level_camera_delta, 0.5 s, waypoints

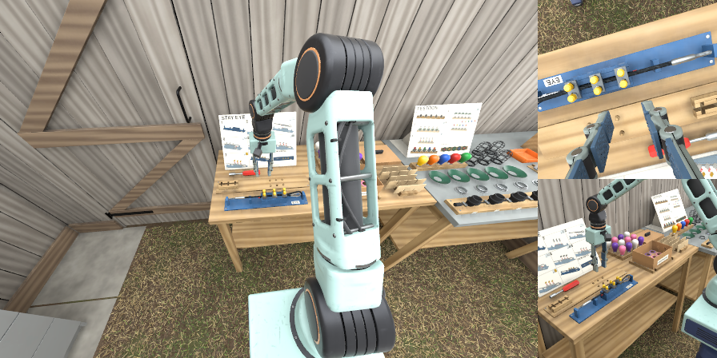R -25 543 560, 0 100 1, -100 0 -9, 39. Base. Camera 725, 0 73 69, 100 0 0

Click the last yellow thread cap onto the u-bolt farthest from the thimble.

R500474510499500500501 B500500500
